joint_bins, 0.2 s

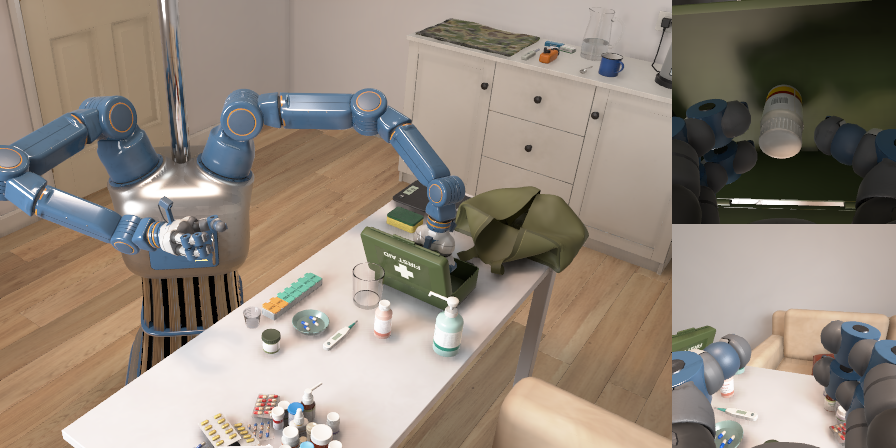R joints 38 76 51 116 107 41 -115, 506 85 281, 49 83 26, 87 -50 -2, 44, tips 0 -34 116, 15 33 117, -15 33 117. L joints 83 63 58 65 -63 69 -162, 348 632 56, 2 -10 -99, 70 71 -6, 38, tips 0 31 108, 15 -29 109, -16 -30 109. Torso joints 121. Camera 1818 139 1108, -84 14 -52, 14 99 3

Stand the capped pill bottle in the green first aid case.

128 128 128 128 128 128 128 99 128 128 128 128 128 128 128 128 128 128 127 128 129 129 129 128 82 128 128 128 128 128 128 128 128 128 128
